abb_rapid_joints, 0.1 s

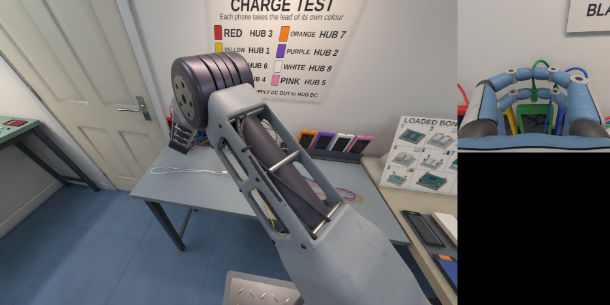R joints -46 56 86 52 -67 62, 964 450 1050, 100 -2 3, -2 -100 -1, 0, tips 18 -8 130, 18 5 131, -18 12 130, -18 -12 130. Torso joints 438. Base. Head 9 42. Camera 282 203 1415, 73 11 -67, 15 -99 0
MoveAbsJ [-45.6,56.4,86.4,52.1,-66.8,62.2], vmax, fine, tool0;
g_MoveTo 0.0;
Set_thumb [18.3,-8.3,130.3];
Set_index [18.4,5.3,130.6];
Set_middle [-18.4,11.8,129.7];
Set_ring [-18.4,-11.8,129.6];
Set_torso [437.7];
Set_base [0.0,0.0,0.0];
Set_head [8.7,42.4];

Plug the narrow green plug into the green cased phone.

MoveAbsJ [-45.7,56.7,86.5,52.0,-67.1,62.0], vmax, fine, tool0;
Set_thumb [18.4,4.8,120.2];
Set_index [18.4,-16.5,114.5];
Set_middle [-18.4,-8.8,116.3];
Set_ring [-18.4,8.4,116.3];
Set_head [8.6,42.4];
